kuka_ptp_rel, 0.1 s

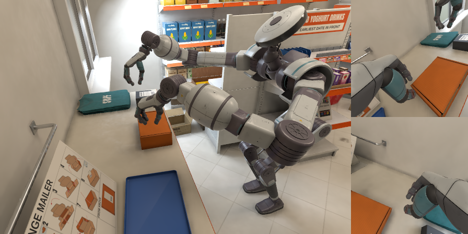R joints 119 43 -57 91 68 -82 47, 890 -194 1047, 0 25 -97, 100 -1 -1, 20, tips 22 38 153, 30 78 155, 6 78 154. L joints 121 47 -71 96 80 -64 27, 852 133 977, -1 -19 -98, -90 43 -8, 30, tips 21 -33 153, 29 -83 155, 6 -83 154. Torso joints 278. Base. Camera 916 999 1509, -18 -84 -52, -97 23 -3

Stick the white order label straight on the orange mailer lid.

R: GRIP(20.3)
L: PTP_REL {A1 0.40, A2 -0.63, A3 -0.66, A4 2.96, A5 -3.29, A6 1.38, A7 2.06}
L: GRIP(29.7)
